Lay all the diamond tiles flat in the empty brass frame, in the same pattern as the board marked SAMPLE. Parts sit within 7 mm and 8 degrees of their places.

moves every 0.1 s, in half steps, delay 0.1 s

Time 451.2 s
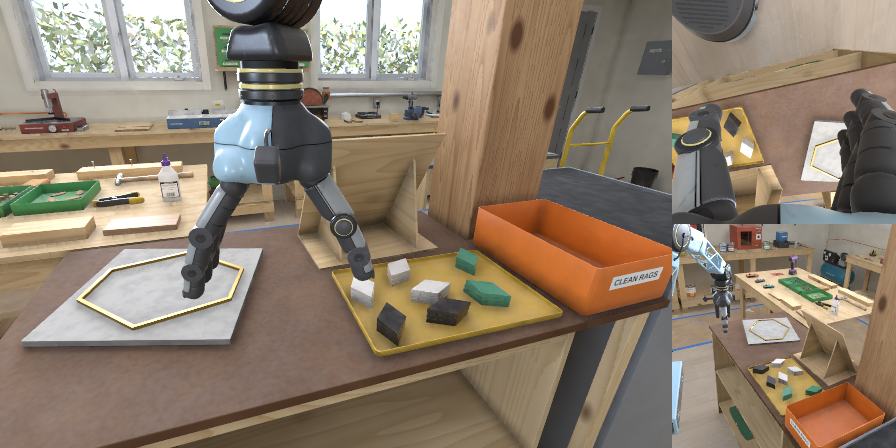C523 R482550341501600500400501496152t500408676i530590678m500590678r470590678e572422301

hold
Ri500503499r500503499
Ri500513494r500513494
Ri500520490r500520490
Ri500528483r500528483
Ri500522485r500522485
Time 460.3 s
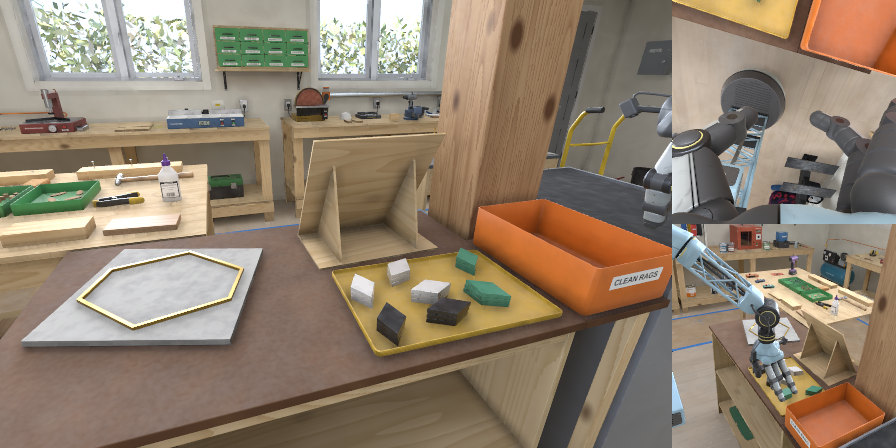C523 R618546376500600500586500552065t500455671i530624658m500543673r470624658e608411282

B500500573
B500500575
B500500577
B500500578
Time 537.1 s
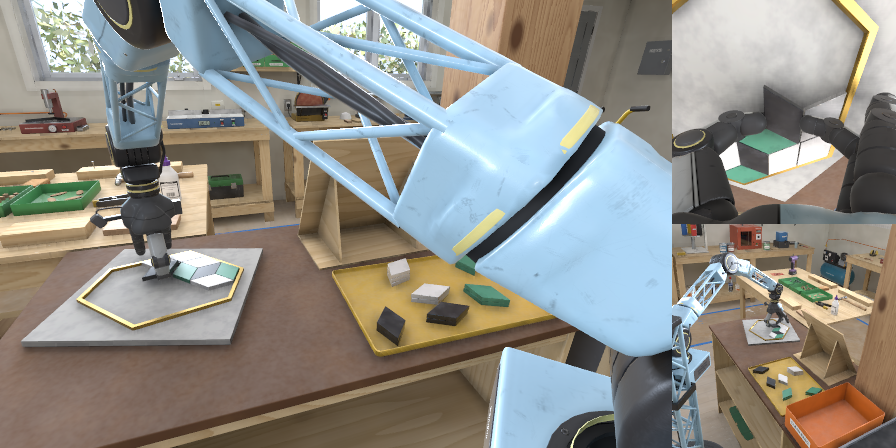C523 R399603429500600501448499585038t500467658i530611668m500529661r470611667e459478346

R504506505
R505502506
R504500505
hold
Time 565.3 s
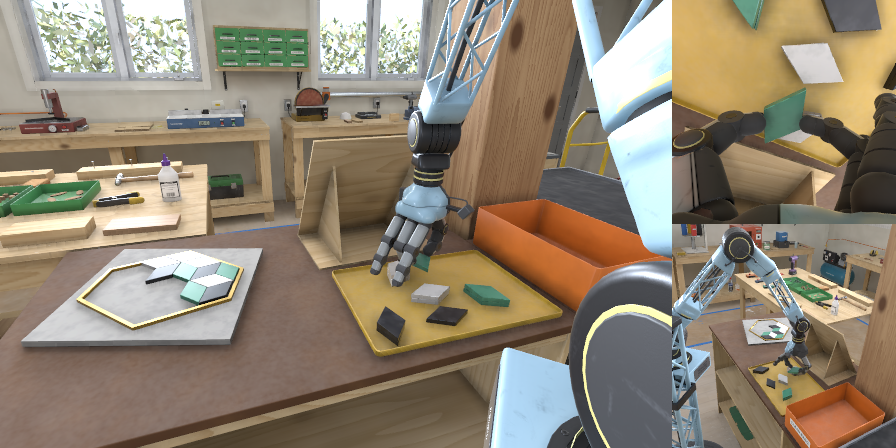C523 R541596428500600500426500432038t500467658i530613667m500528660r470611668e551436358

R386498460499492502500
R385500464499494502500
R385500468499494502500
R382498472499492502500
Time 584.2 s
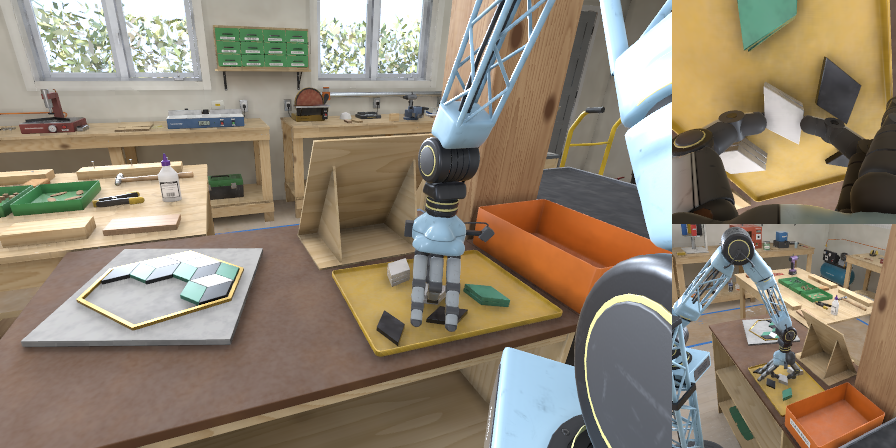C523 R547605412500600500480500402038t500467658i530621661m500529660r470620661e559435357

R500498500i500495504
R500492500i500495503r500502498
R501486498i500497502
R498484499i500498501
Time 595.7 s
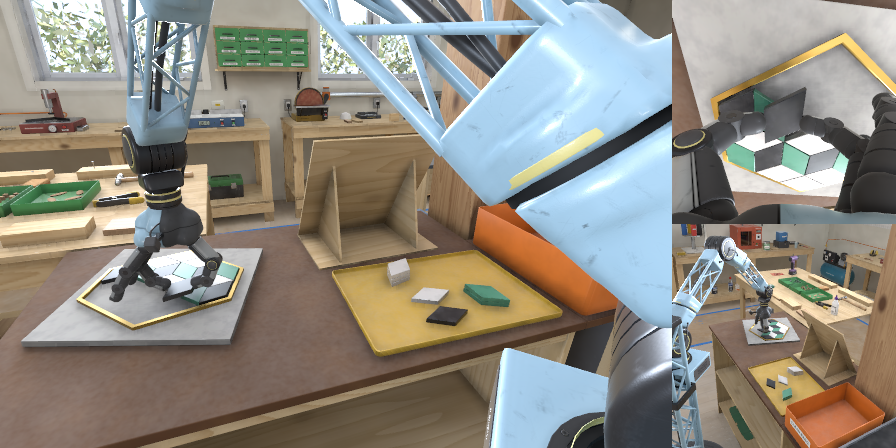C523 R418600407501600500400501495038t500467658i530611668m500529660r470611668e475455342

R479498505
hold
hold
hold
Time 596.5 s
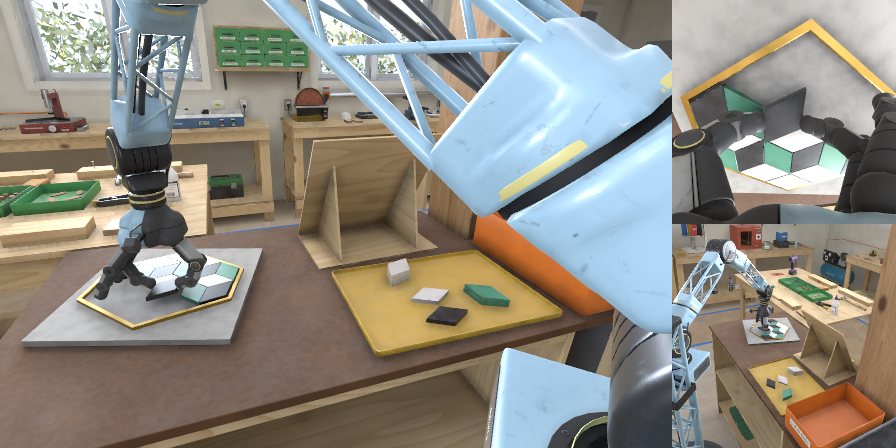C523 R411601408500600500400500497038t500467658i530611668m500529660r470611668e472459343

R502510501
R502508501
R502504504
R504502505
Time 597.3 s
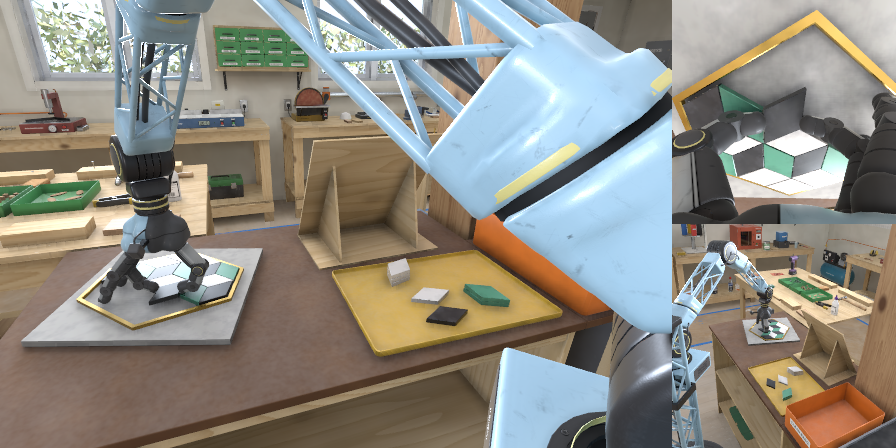C523 R411604409499600501400499497038t500467658i530611668m500529660r470611668e472460344

Rm500498500
R500502500t500501500m500499500
Rt500499500m500501500
hold
Rt500498500m500501500
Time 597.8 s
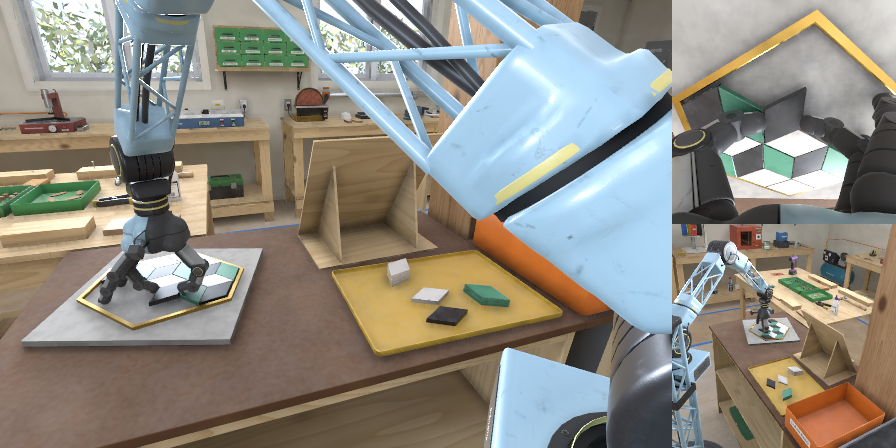C523 R411604409499600501400499497038t500467658i530611668m500529661r470611668e471460344

R500496500t500497500i500504497m500504500r500504497
R503490500i500509494r500509494
R517484500i500511492r500510492
R534482500i500508493r500509493
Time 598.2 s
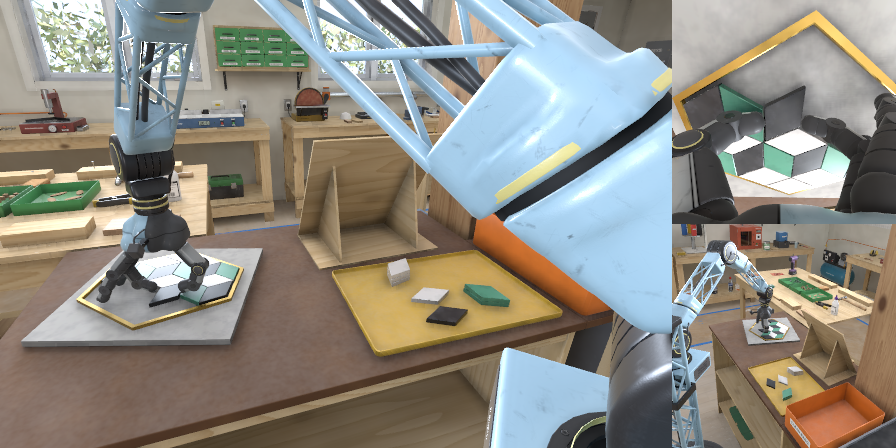C523 R411603409499600501400499497044t500465658i530615665m500532661r470614665e472459344

R558480502500498500500i500504496r500506495
R580482501498496499500i500505496
R604490503498494499500i500503497r500501499
R618498504500494500500i500503497
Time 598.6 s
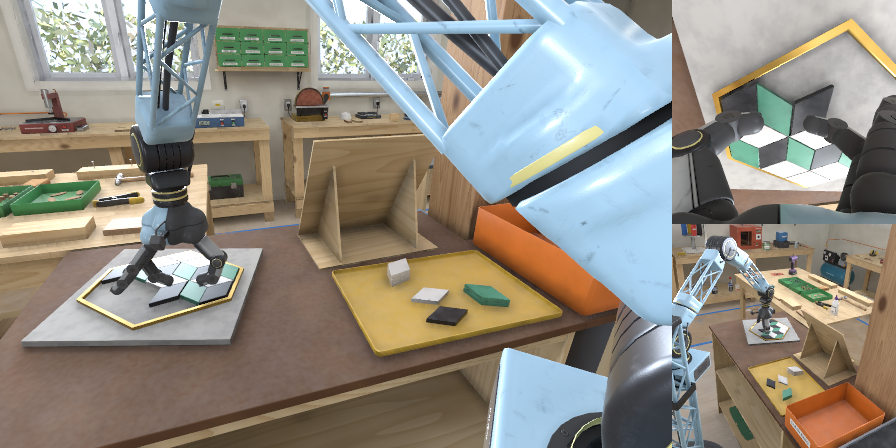C523 R423599409499600501400499496045t500464658i530619662m500533661r470624658e479452344

R624500503500494500500i500505496r500501499e558460505
R625498501498494499500i500503497r500502498
R625498501500494497500
R625500504500494497500i500505496
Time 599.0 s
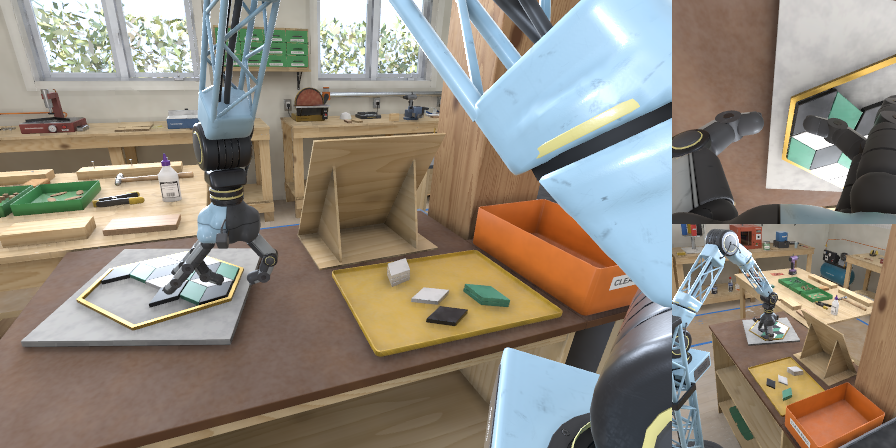C523 R450599409499600501400499491045t500464658i530620661m500533661r470623659e493443345

R624500503498494499500i500505496r500503497
R624500503498494499500
R626500503501494498500i500504496
R624500503501494498500
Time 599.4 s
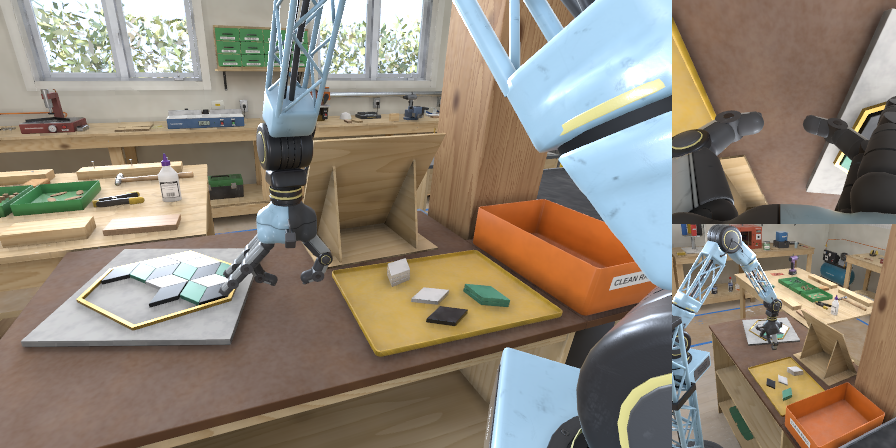C523 R477599410499600500401499486045t500464658i530622659m500533661r470622659e508437347

R624500503498494499500
R625500504498494499500
R626498503500494497500
R625498501501494498500
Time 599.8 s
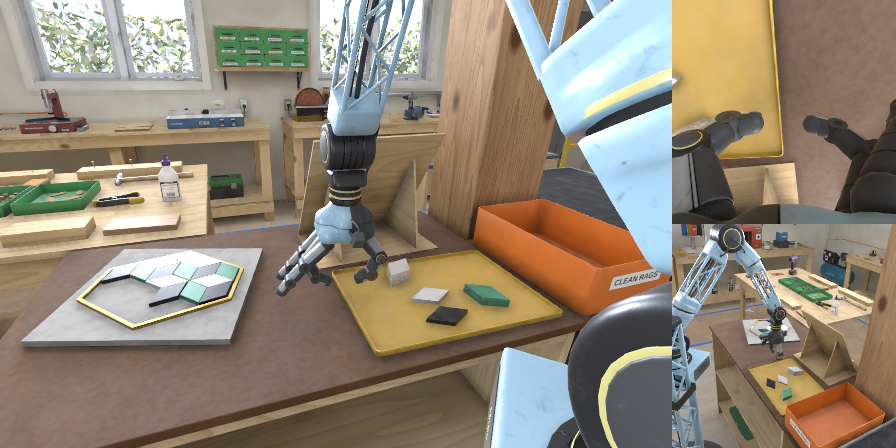C523 R505599410499600500402499481045t500464658i530624657m500533661r470622659e523433350

R625500501500494500500e560492506
R625500504498494499500e560494506
R624500503500496497500
R625500501501496498500
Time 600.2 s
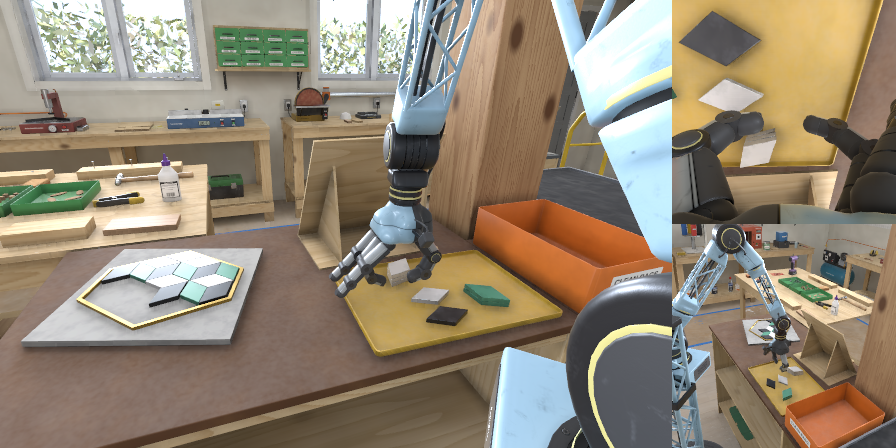C523 R532599410499600500403499476045t500464658i530625657m500533661r470622659e538431351

R625500501501494498500
R622500502498494499500
R611500504498494499500
R596500503
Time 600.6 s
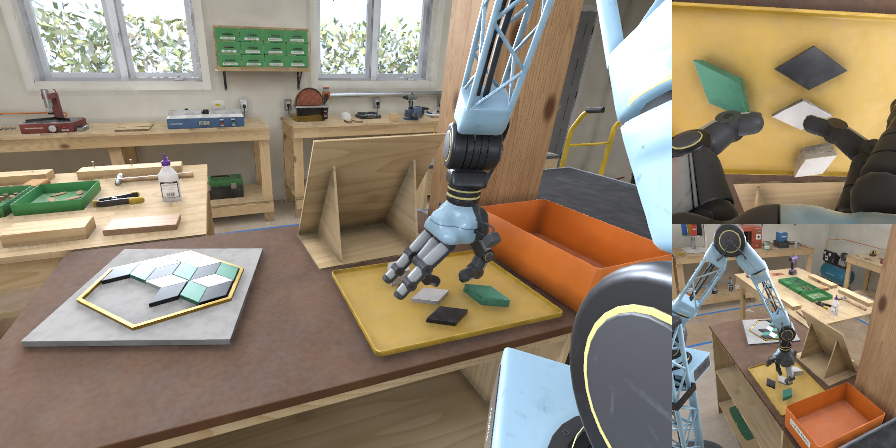C523 R559599410499600500404499472045t500464658i530625657m500533661r470622659e553431351

R573500501501498498500
R549500501501498498500
R524500500
hold
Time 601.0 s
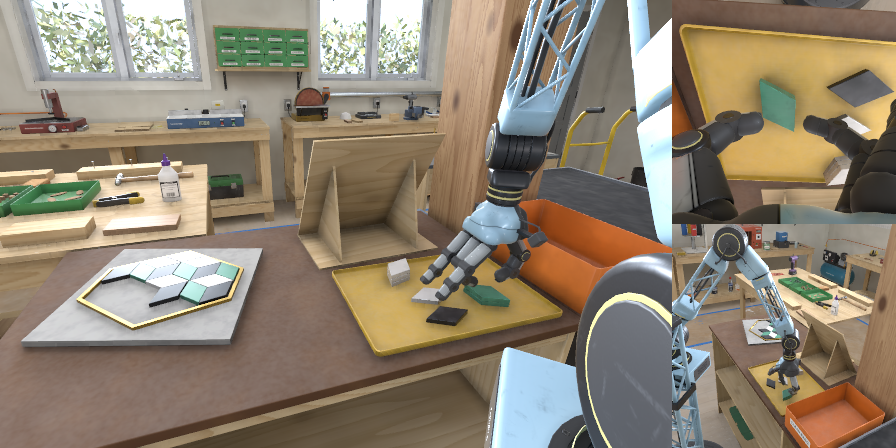C523 R576599410499600500405499469045t500464658i530625657m500533661r470622659e563431351

hold
hold
R498510499500494500500
R498520499500490500500
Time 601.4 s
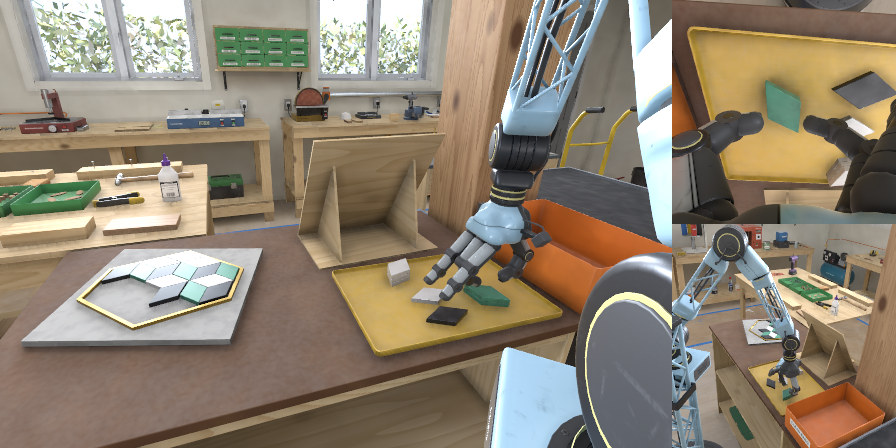C523 R576599410500600500405500469045t500464658i530625657m500533661r470622659e563431351

R499526502500492500500
R499524502m500498500r500502498
R500516500500498500500t500504500m500494500
R501510498
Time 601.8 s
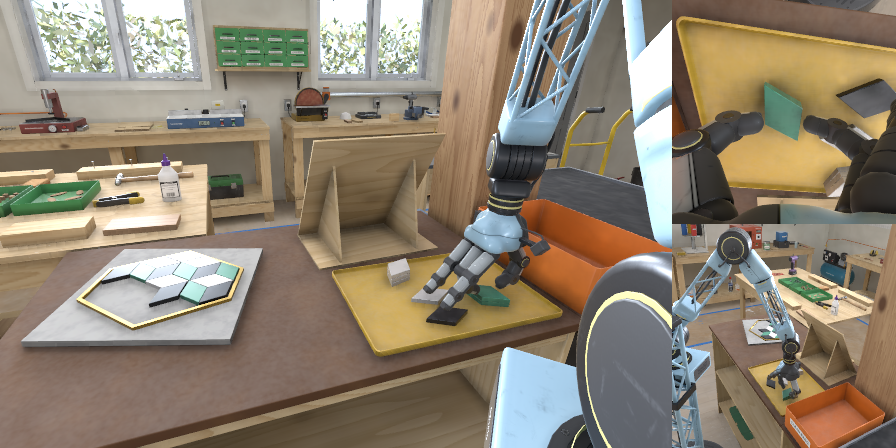C523 R576604411500600500407500464045t500464658i530625657m500533661r470622659e565434355

Rm500495500r500503497
Rt500504500m500499500
Rt500502499i500499501m500497499r500503497
Ri500494505m500496498r500500499
Ri500493506r500499501
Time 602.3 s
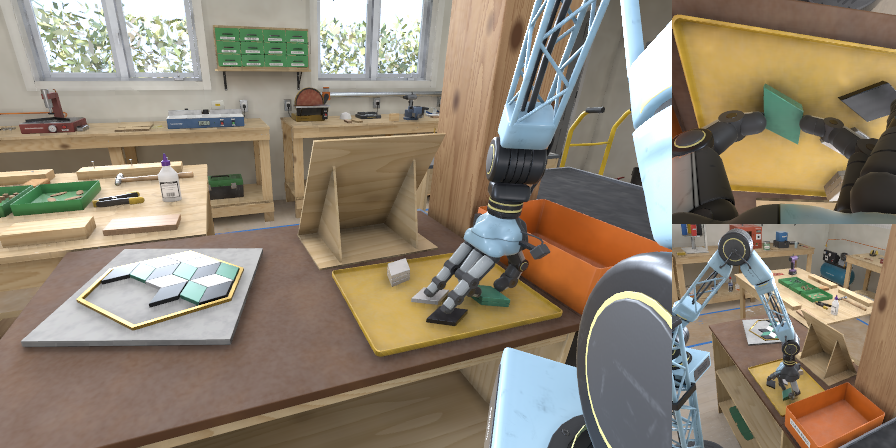C523 R576605411500600500407500464038t500467659i530624657m500529661r470621661e565435356

Rt500502499i500492506r500499501
Ri500493505r500499500
R498496499i500493505
R496490499
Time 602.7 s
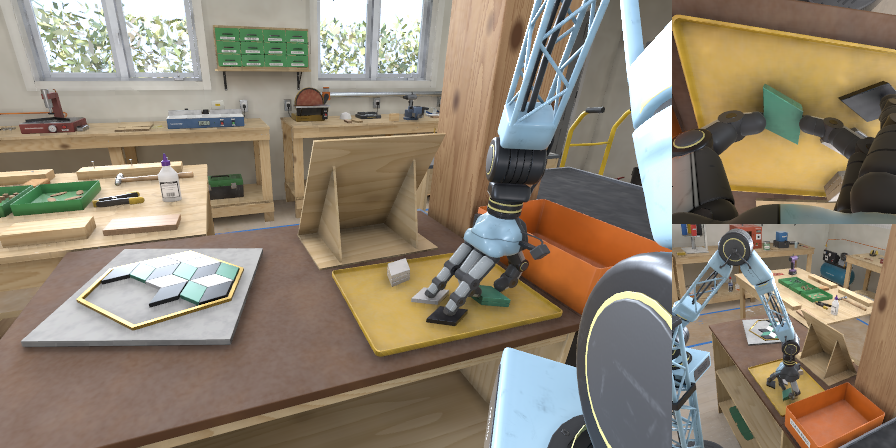C523 R576605410500600500407500464038t500467658i530616664m500528660r470618663e565435356

R483484500t500503499r500495504
R467480501500502500500
R443478501500504500500
R420480499500504500500
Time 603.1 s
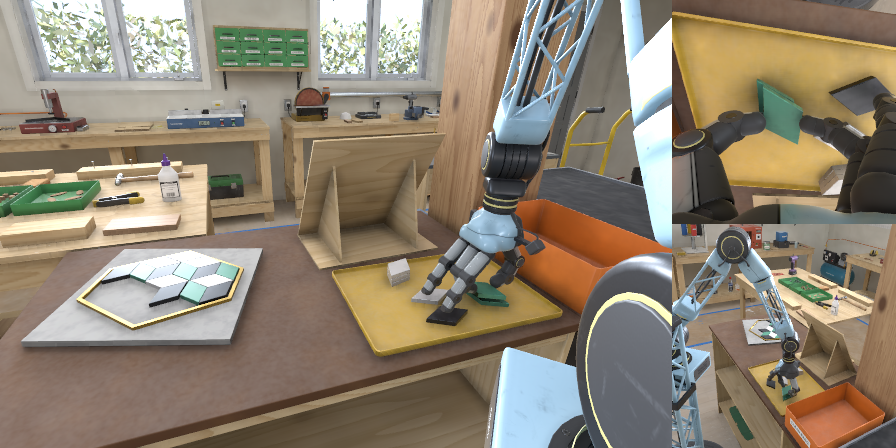C523 R572603410500600500407500464038t500467658i530611667m500528660r470613666e562433354

R396488497498506499500i500499501r500501499e430492491
R384496497498508499500e422496495
R376500497500506500500e425500498
R376500497502506501500r500499501
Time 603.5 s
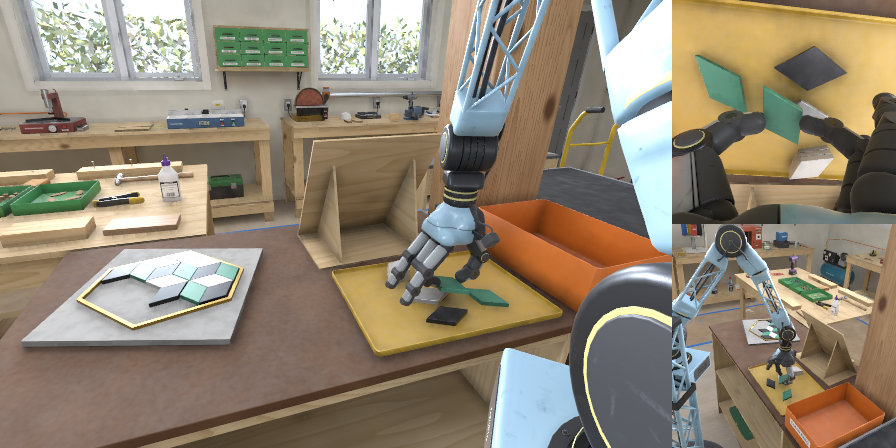C523 R551600410500600500405500469038t500467658i530611668m500528660r470612667e548431352

R375500496500506500500
R376500497499506502500
R375500499500506503500m500497499r500501499
R378500498500506503500
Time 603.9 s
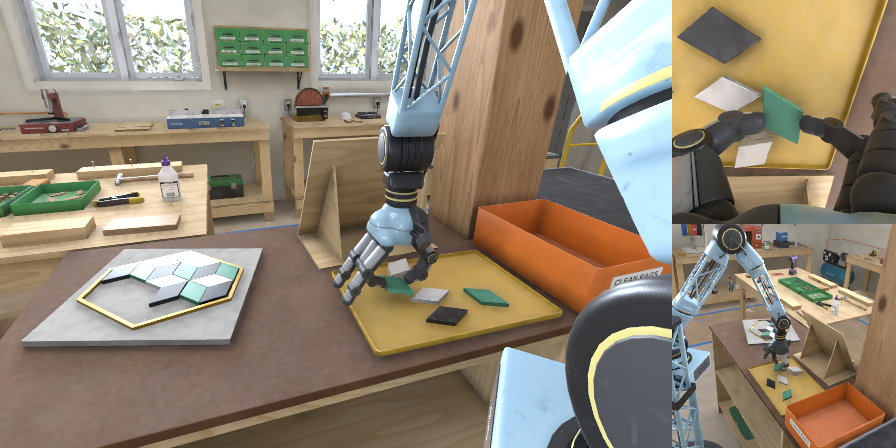C523 R524600410501600500404500473038t500467658i530610668m500528660r470612668e533432351

R376500497500506500500
R376500497500506500500r500499500
R376498497499506502500
R377500495499508502500
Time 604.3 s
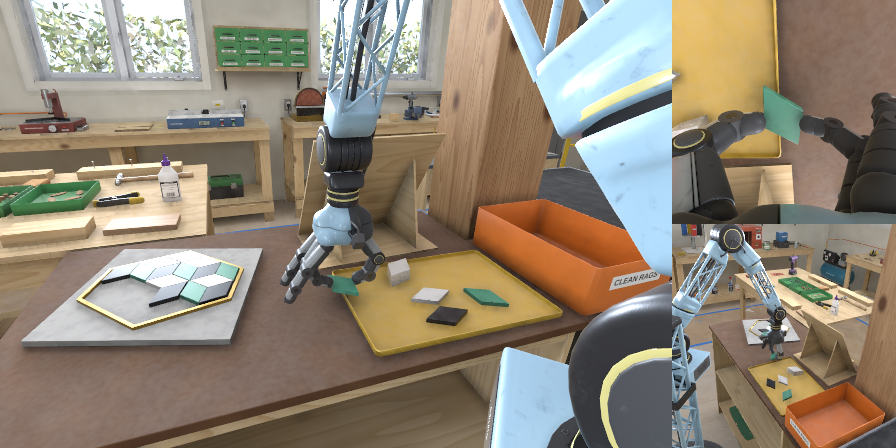C523 R497600410501600500402501478038t500467658i530610668m500528660r470612667e518435349

R376500497502508501500e428522487
R375500496502506501500e427524485
R376500497502506501500
R378500498499506502500
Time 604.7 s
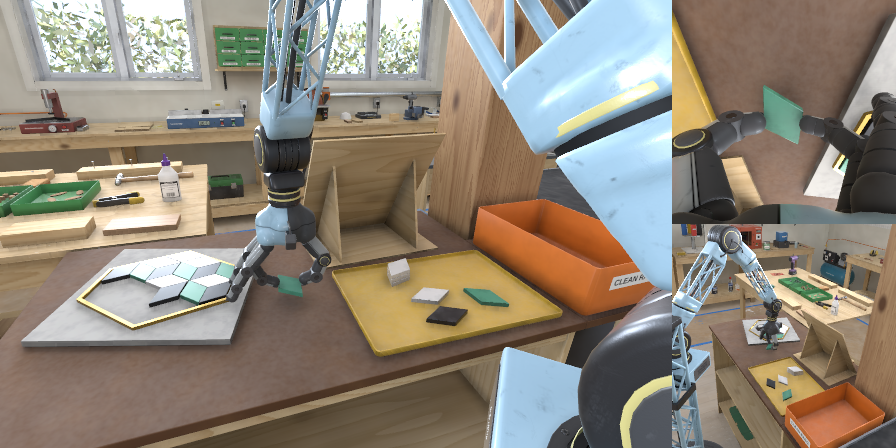C523 R470600410501600500401501484038t500467658i530610668m500528660r470611667e502439347

R376500497499506502500
R376500497502506501500
R376500497502506501500
R379500497499506502500
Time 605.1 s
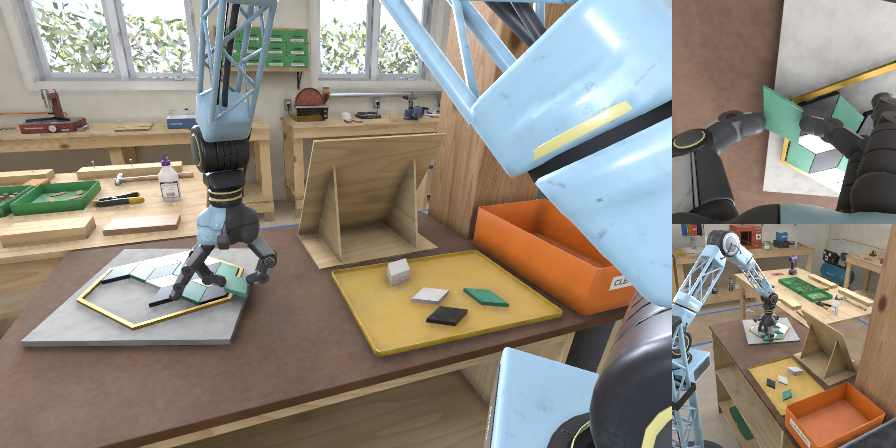C523 R443600410501600500401501489038t500467658i530610668m500528660r470611667e488446345

R379500497499508502500
R379500497502506501500
R389500496502506501500
R407500499
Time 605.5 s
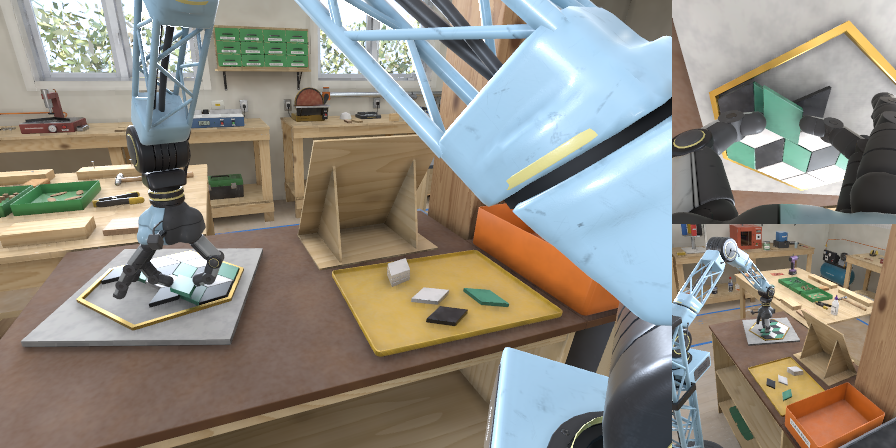C523 R416600409501600499400501494038t500467658i530610668m500528660r470611667e475456344

R430500501500504503500e464534491
R451500499e474522491
R475498497e488510496
R494498501e498500499
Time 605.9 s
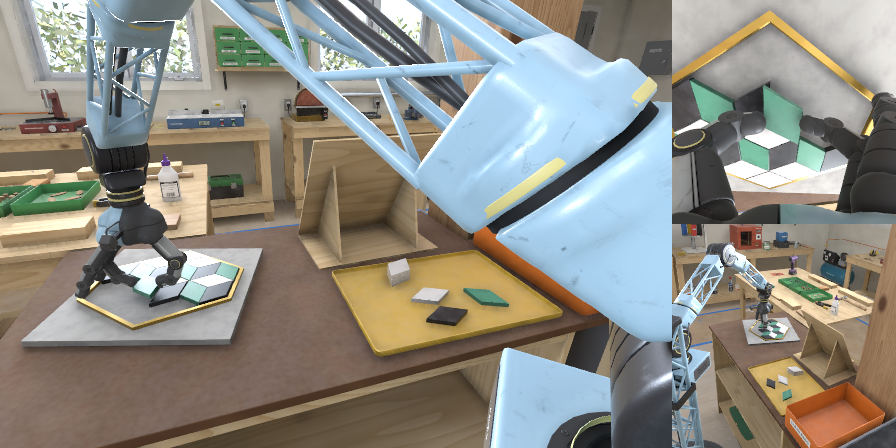C523 R400601409501600500400500497038t500467658i530610668m500528660r470611667e466464342

Re502498501
hold
R500500500
R500504500
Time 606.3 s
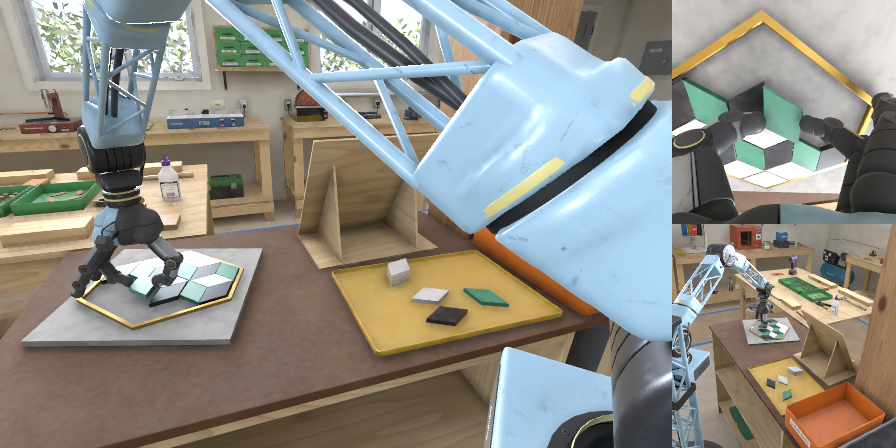C523 R399600409500600500400500497038t500467658i530610668m500528660r470611667e466465342

R499510502
R499512502501502498500
R500512500
R501510498
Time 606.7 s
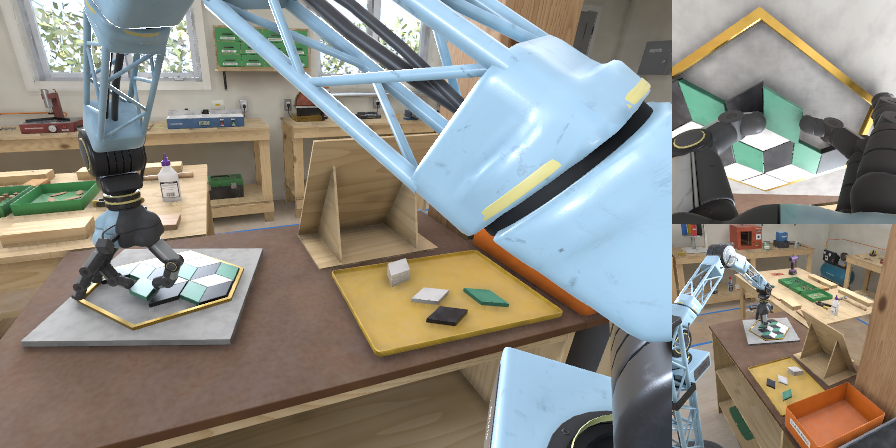C523 R399602409500600500400500498038t500467658i530610668m500528660r470611667e465466342

R502508501
R503504502
R504502501
hold
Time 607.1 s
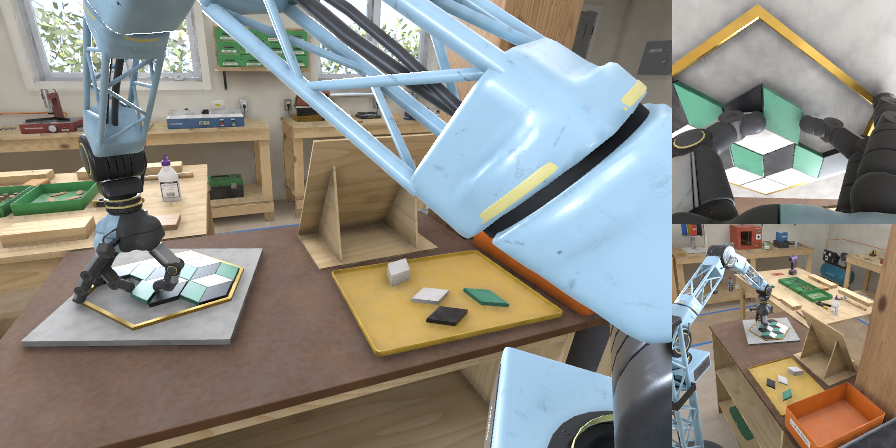C523 R399604409500600500400500498038t500467658i530611667m500528660r470611667e465466343

R502500501
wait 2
R500502500t500501499i500499500m500498499
Rt500499500i500501500m500499500
R500502500i500500501m500501500
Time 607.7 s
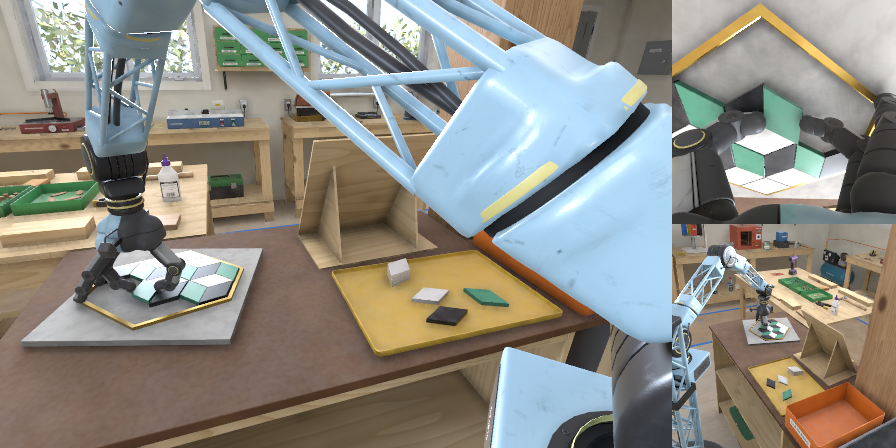C523 R400604409500600500400500498038t500467658i530612667m500528660r470611667e465466343

Rt500499500i500499501
R500496500t500498500i500501499m500502500
R500488500t500498500i500501499m500502500
R500482500t500497500i500499500m500504500
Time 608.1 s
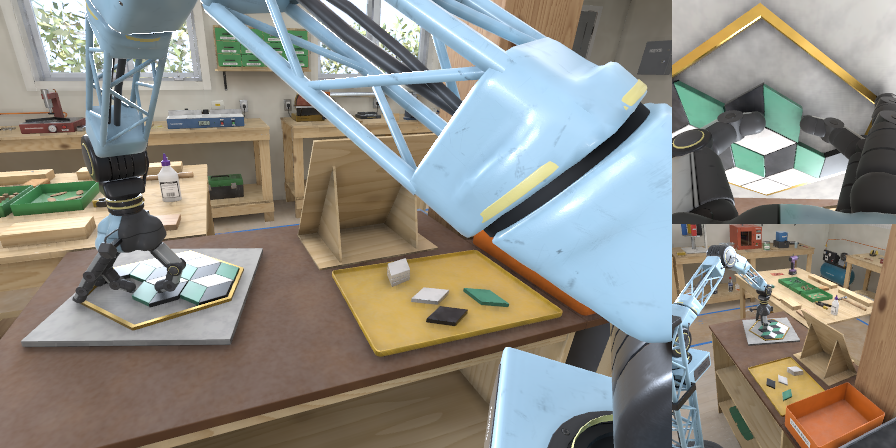C523 R400604410500600500400500498040t500466658i530613666m500529660r470611667e465466343

R503478500t500498500i500504497r500507496
R516476499t500499500i500508494r500510493
R533474499i500509493r500510493
R557478499i500506495r500505495
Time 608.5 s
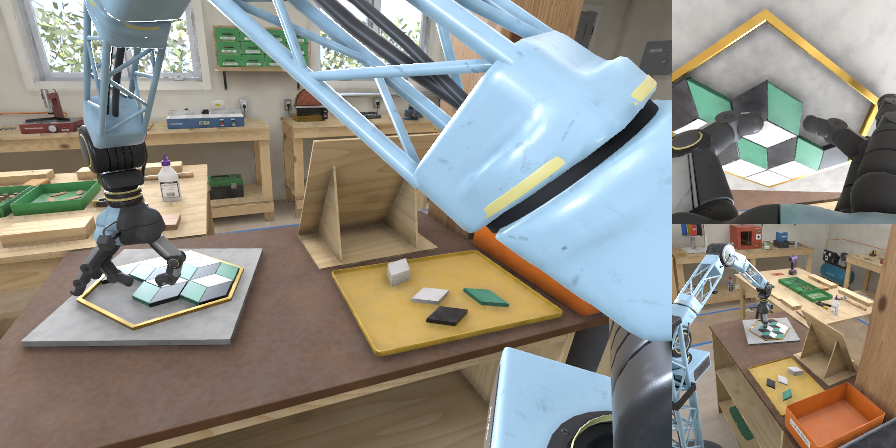C523 R401600409501600500400501498046t500464658i530617663m500533661r470618663e467463342

R580488499i500503497r500505496
R603494501i500504496
R618496504r500502498
R623498505i500505496
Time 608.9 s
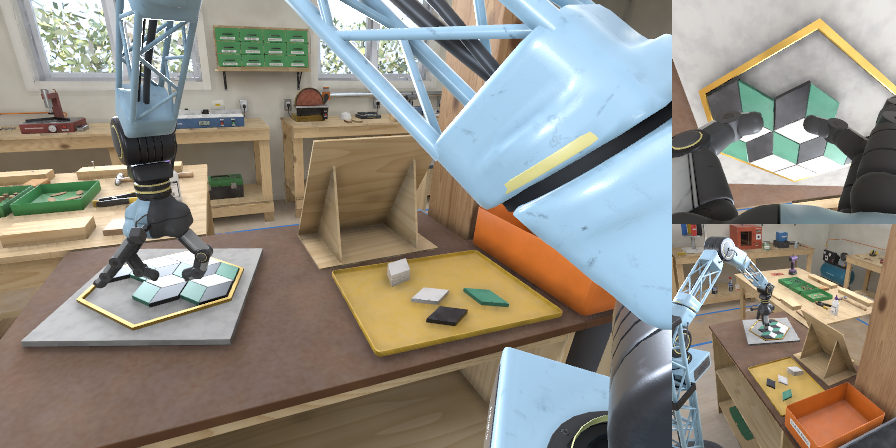C523 R418596409500600501400500498046t500464658i530621660m500533661r470624658e476454341

R621500506i500503497
R622500509i500503497
R624498513
R623498517
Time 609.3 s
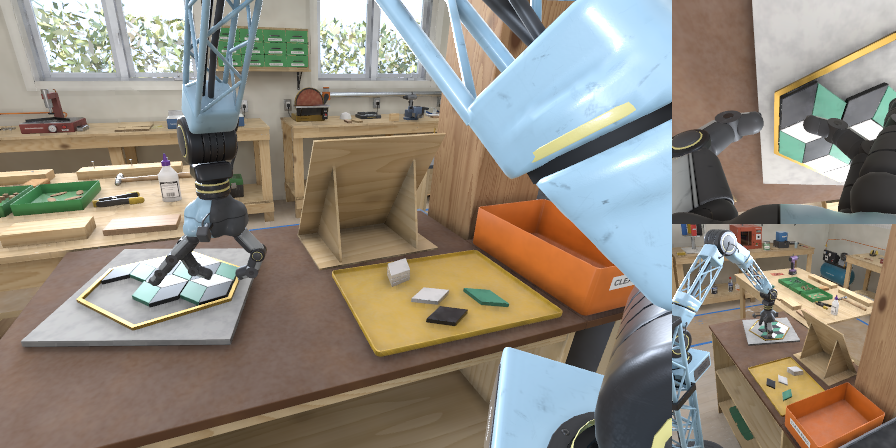C523 R444596410500600500400500498046t500464658i530624658m500533661r470624657e489444343

R622498519
R621500521e553480511
R621500523
R619500527
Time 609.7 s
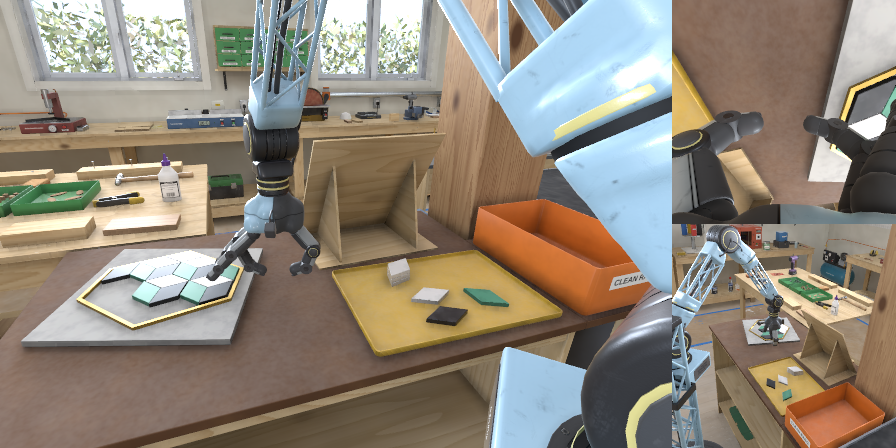C523 R471596414500600500400500498046t500464658i530625657m500533661r470624657e503438346

R619500529
R621500531
R619500534
R616498537
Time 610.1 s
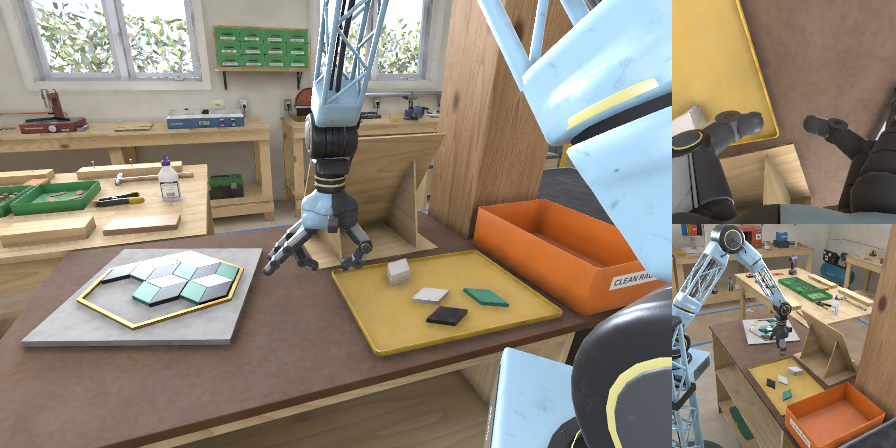C523 R498596420500600500400500498046t500464658i530625657m500533661r470624657e516436351

R615498539
R605498536
R590500533
R567500526
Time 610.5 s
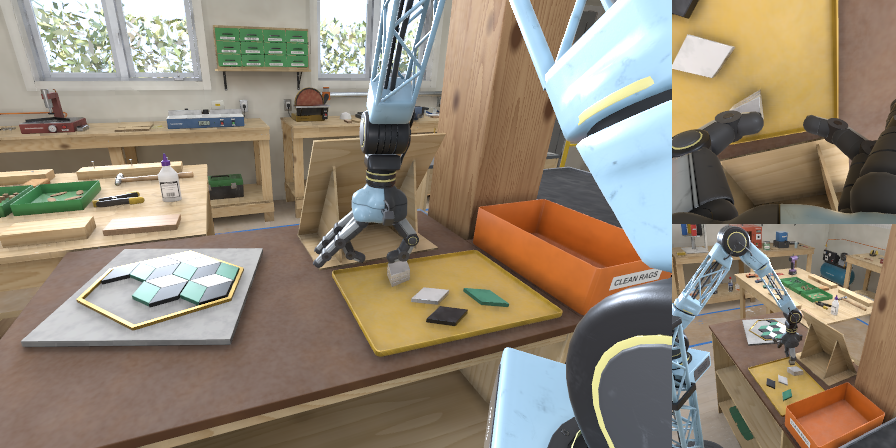C523 R522596427500600500400500498046t500464658i530625657m500533661r470624657e529436356

R546500518
R524500508
hold
hold
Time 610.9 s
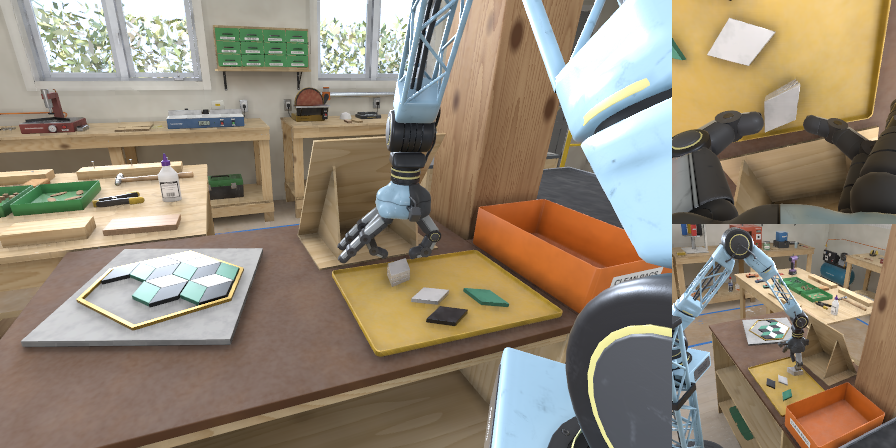C523 R533596431500600500400500498046t500464658i530625657m500533661r470624657e535437359

hold
R502512501
R502524504
R504528505
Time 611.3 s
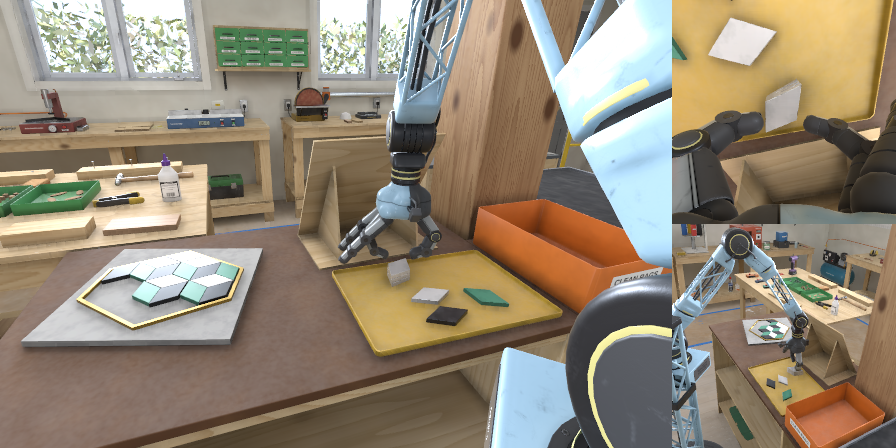C523 R533597431500600500400500498046t500464658i530625657m500533661r470624657e534438359

R502524504m500498500
R500518500t500504500m500494500
R500512500e492506504
Rm500495500
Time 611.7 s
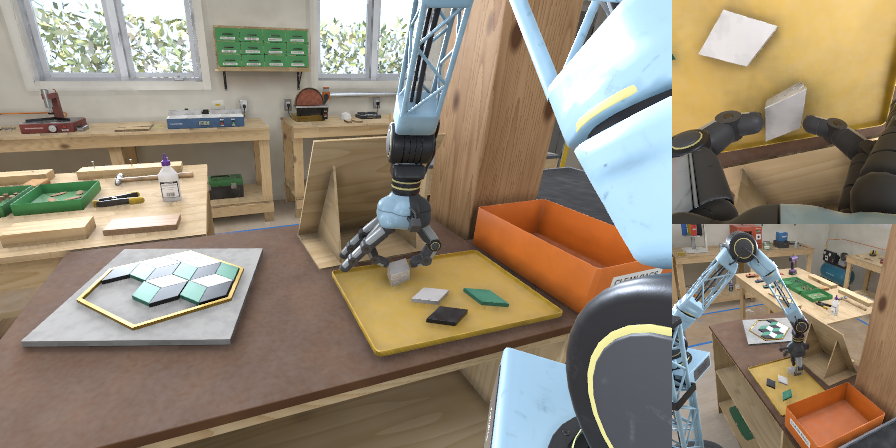C523 R534602432500600500400500498044t500464658i530625657m500531661r470624657e534441363

Rt500504500m500499500
Rt500502499i500499501m500498499
Rt500503498i500495505m500496498r500496504
R498500499i500493506r500494505
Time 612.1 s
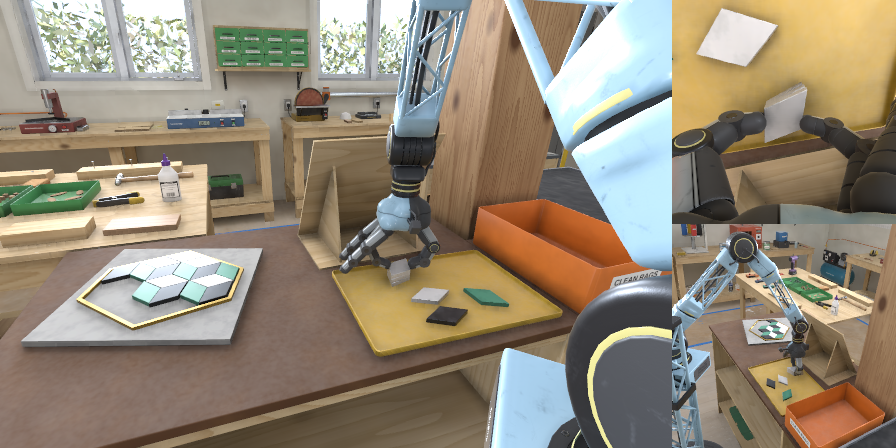C523 R534603432500600500400500498038t500467659i530625657m500529661r470624657e533441363

Ri500493506r500493506
Ri500495504r500493506
Rt500503499i500495503r500492506
R500498500r500495503
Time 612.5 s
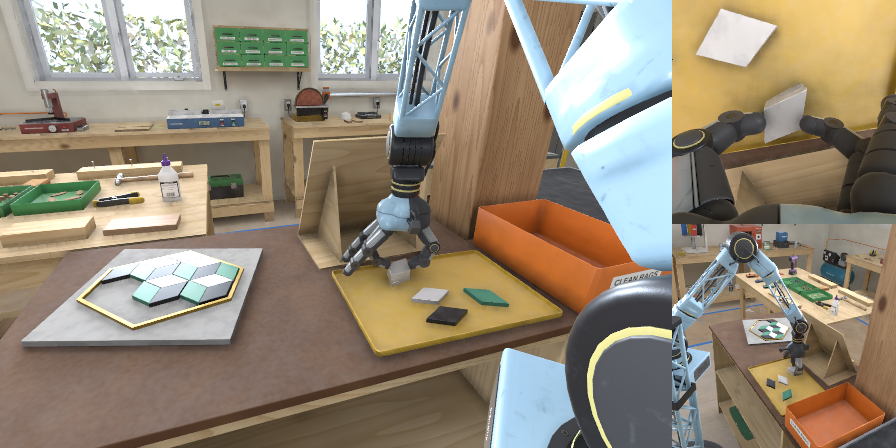C523 R534603432500600500400500498038t500467658i530617663m500529660r470618663e533441363

R500496500i500496503r500499500
R500492500i500497502r500498501
R500488500
R494484495500496500500
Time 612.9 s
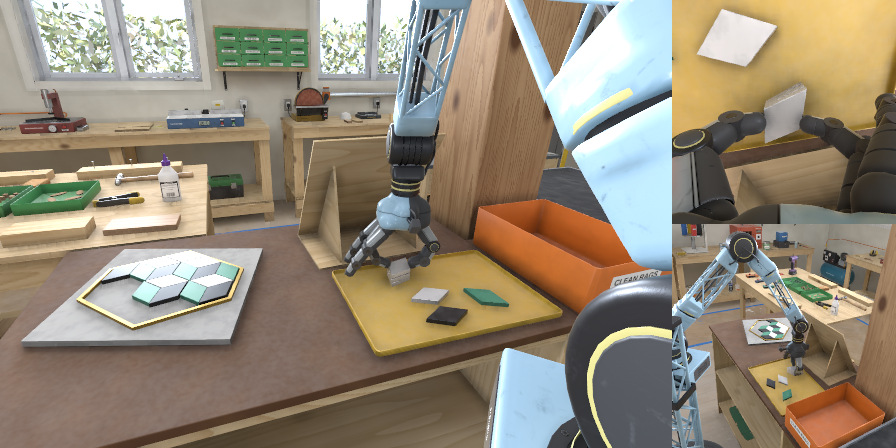C523 R534602432500600500400500498038t500467658i530613666m500529660r470613666e533441363

R479484488500488500500
R460486476500478500500
R440490467500466500500
R422494458500456500500
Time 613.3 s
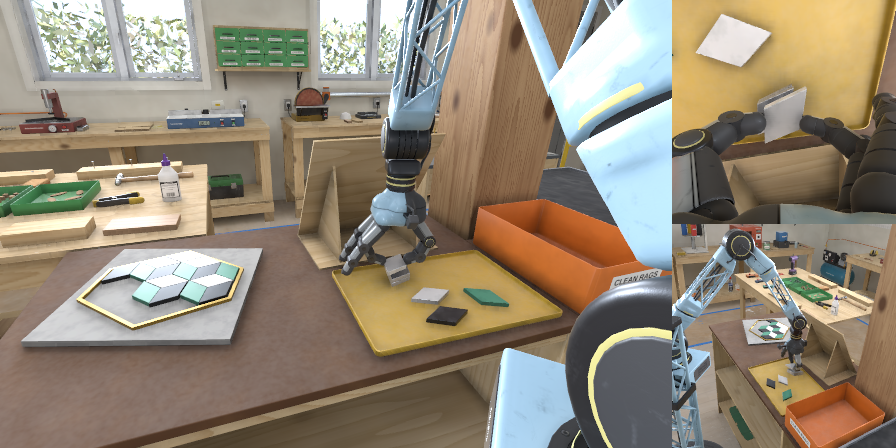C523 R529599430500600500401500489038t500467658i530611667m500529660r470611668e533438359

R402498451500446500500
R391500449500442500500
R389500449500440500500
R389500452500440500500
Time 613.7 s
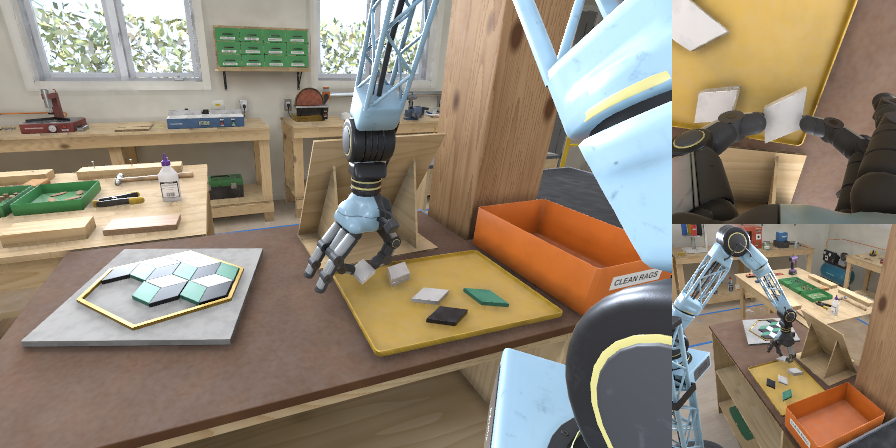C523 R509598420500600500412500452038t500467658i530611667m500529660r470611668e527436354

R388500456499440502500
R386500460499442502500
R384500463499442502500
R381498466500440500500e455512497
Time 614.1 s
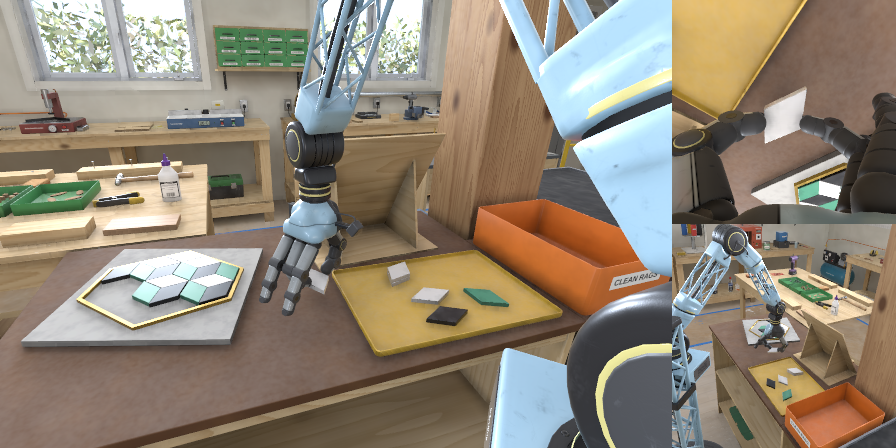C523 R484599410500600500443500418038t500467658i530611667m500529660r470611668e520436352

R382498469500440500500
R382500472499440502500
R383500477500442503500
R382500479500442503500
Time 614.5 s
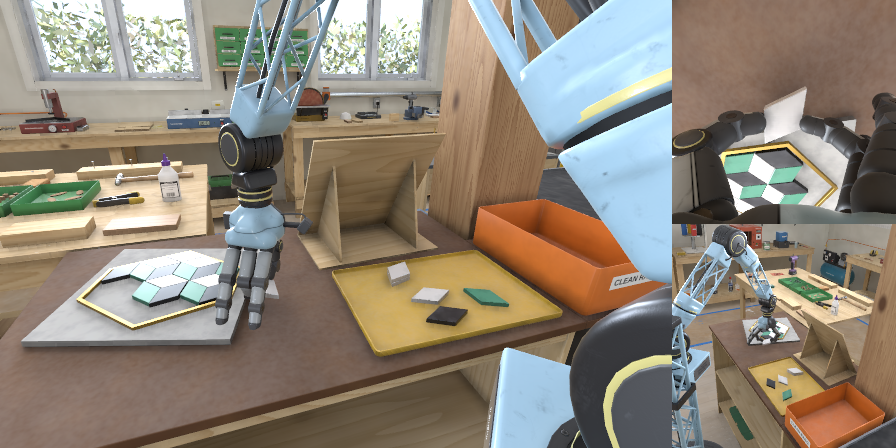C523 R458598404501600500486500401038t500467658i530611667m500529660r470611668e510440353

R378502481502440501500
R387504485500444500500
R399506489499450502500
R420504494500460503500
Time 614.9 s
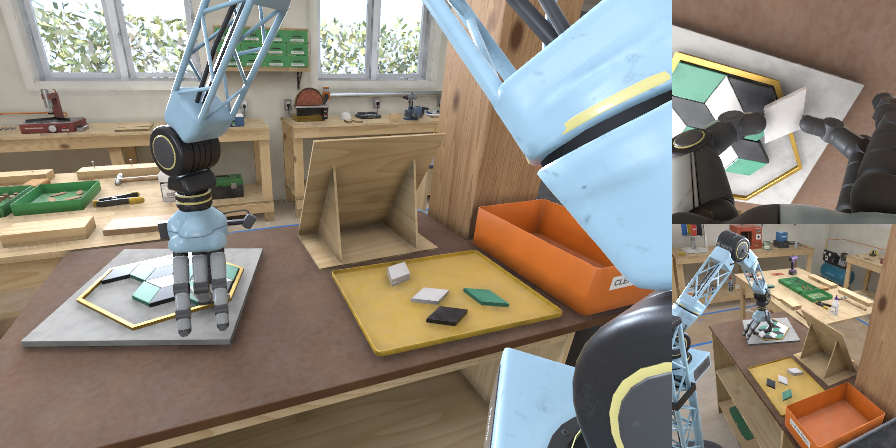C523 R433599400501600500530500405038t500467658i530611667m500529660r470611668e501447357

R442504495500472503500
R464502496502482501500
R486502499
hold
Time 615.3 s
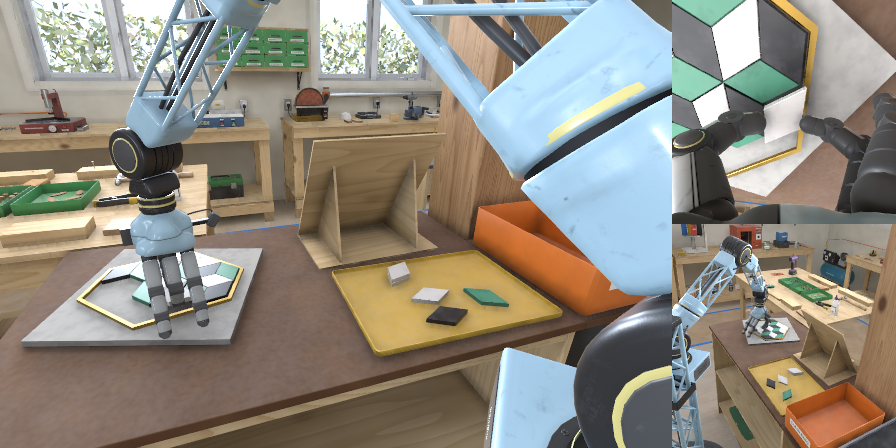C523 R419600399501600500552499414038t500467658i530611667m500529660r470611668e495454360

hold
hold
R500506497
R498512496498500499500
